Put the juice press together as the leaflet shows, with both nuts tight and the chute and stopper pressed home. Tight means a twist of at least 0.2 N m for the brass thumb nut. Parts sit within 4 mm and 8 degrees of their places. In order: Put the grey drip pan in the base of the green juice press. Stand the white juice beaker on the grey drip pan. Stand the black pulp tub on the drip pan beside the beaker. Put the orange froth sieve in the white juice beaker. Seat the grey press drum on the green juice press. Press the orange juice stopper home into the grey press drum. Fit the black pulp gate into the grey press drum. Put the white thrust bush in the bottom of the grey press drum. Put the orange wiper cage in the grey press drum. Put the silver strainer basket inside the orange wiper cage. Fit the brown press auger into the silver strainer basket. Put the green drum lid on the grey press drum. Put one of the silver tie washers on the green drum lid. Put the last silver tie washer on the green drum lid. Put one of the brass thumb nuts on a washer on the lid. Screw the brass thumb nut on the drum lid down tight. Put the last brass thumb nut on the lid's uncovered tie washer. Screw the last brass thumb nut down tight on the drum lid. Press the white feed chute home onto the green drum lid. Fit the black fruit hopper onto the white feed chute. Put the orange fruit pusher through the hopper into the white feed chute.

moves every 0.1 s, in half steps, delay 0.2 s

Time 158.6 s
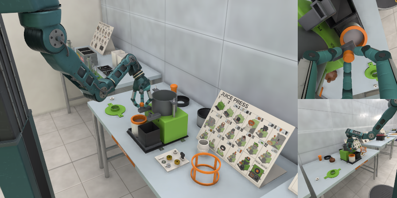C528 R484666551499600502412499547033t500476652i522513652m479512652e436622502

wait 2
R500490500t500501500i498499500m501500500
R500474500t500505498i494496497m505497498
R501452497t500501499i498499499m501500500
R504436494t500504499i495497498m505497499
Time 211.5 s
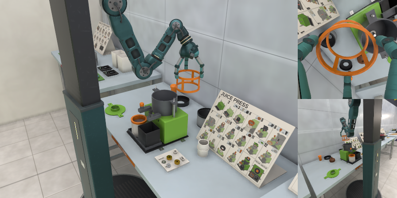C528 R543624558501600499411501546124t500428654i560535653m440535653e485615551

R502500500i488494502m512495501
Ri488494501m512495501
Ri488494501m512495501 B499500501
Ri488494501m512495501 B491500507
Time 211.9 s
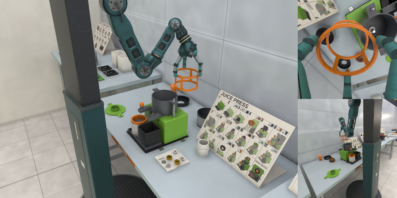C528 R543624560500600500411500545124t500428654i560535653m440535653e486615551

Ri488494501m512495501 B476500517
Ri488495501m512495501 B461499529
R488494492i488495501m512495501 B452498537
R486494494i488495501m512495501 B449498537
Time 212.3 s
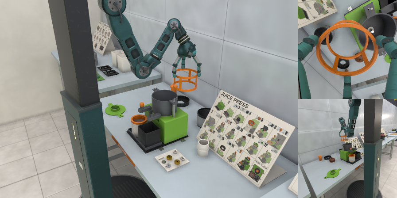C528 R538625560499600500409499543124t500428654i560535653m440535653e477615547

Ri488495501m512495501 B453498532
Ri488495501m512495501 B465499525
R512504505i488495501m512495501 B482499513
R513504506i488495501m512495501
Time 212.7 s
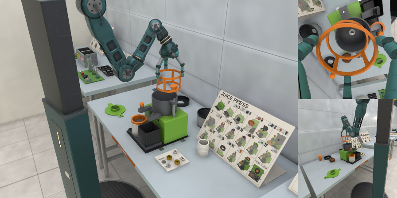C528 R515623555501600501405500533124t500428654i560535653m440535653e460615539

Ri488495501m512495501
Ri488495501m512495501
Ri488495501m512495501
Ri488495501m512495501
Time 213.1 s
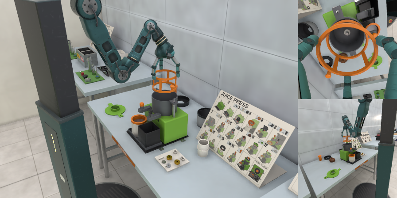C528 R515624556500600500405500531124t500428654i560535653m440535653e459615538

Ri488495502m512495502
Ri488495502m512495502
Ri488495502m512495501
Ri488495501m512495501
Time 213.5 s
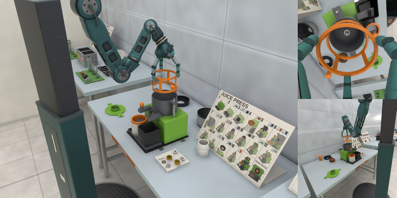C528 R514624555500600501405500531124t500428654i560535653m440535653e459615538

Ri488495501m512495501 B500500500
R498508498i488495501m512496501
R498526500t500505501i488495501m512496501
R498538502i488495501m512496501
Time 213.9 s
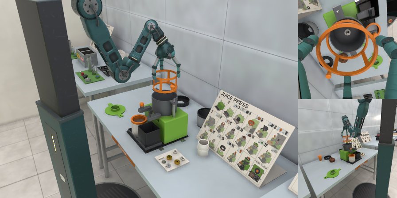C528 R514624555500600500405500531124t500428654i560535653m440535653e458615538

R500542502i488495501m512496501
R500530502i488495501m512496501
R500512500i488495501m512496501
Ri488495501m512496501
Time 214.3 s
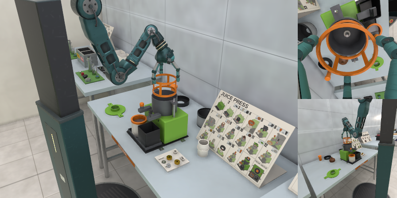C528 R514632556500600500405500531124t500428654i560535653m440535653e454617535

Ri488495501m512496501
Ri488495501m512496501
R500502500i488495501m512496501
R500502500498500500500i488495501m512496501
R500504500i488495501m512496501
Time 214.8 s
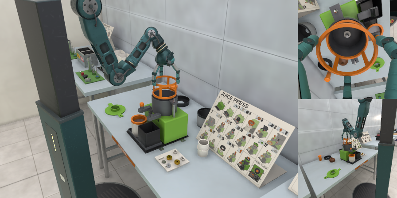C528 R514633556500600500405500531124t500428654i560535653m440535653e453617535

R500504500i488495501m512496501
R500508500i488495502m512496502
R500512500i488495502m512496502
R500512500i488495502m512496501
